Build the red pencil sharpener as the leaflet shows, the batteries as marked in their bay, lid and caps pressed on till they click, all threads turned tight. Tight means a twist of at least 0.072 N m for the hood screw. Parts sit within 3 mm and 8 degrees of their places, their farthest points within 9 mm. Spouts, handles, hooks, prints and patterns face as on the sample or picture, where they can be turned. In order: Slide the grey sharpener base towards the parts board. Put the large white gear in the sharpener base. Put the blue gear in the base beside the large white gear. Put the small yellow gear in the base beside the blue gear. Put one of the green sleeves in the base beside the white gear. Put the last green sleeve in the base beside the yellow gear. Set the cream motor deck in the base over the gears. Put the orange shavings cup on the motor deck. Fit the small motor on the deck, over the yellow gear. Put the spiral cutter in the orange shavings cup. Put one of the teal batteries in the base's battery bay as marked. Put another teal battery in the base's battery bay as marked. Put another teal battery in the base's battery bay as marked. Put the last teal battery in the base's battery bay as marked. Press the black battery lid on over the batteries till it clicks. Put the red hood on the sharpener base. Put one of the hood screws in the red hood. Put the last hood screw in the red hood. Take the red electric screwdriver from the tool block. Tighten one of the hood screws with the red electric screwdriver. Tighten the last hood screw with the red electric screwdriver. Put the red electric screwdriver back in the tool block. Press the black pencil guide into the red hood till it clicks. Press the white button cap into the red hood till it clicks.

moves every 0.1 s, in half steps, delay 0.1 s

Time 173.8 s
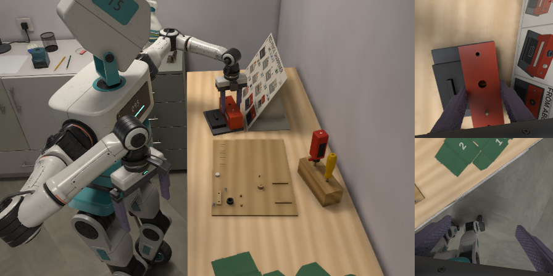C539 R459701416500600500435500424128e400663380 L522761609500600500596500527058e456689644

hold
hold
L498502499500500500510
hold
hold
hold
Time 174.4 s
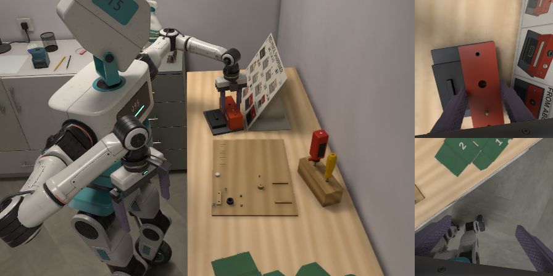C539 R459701416500600500435500424128e400663380 L522761609500600500596500527058e456690644

hold
hold
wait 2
L500488500
L500474500
L501452498
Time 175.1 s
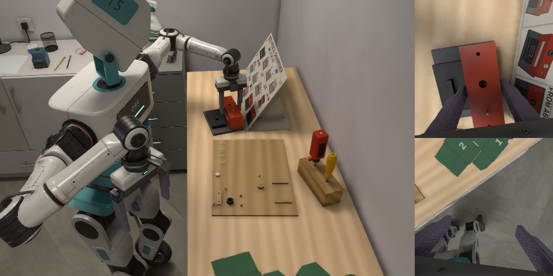C539 R459701416500600500435500424128e400663380 L522759609500600500596500527068e456690644

L499438490500502500460
L497446457500510500460
L494466422502518501460
L493484402502524501469
L492498396499524502500
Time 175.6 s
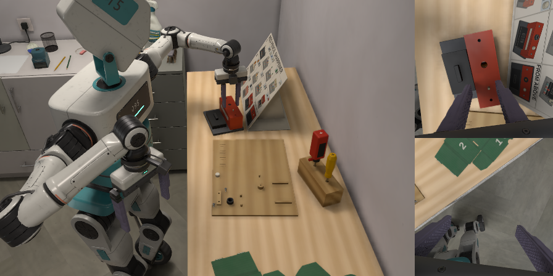C539 R459701416500600500435500424128e400663380 L522747597500600501598500517028e464684642

L492506396497526501500
L491508398498528499500
L492510396498528499500e575458456
L493512397499528502500e577454448
L492514399499530502500e578458436
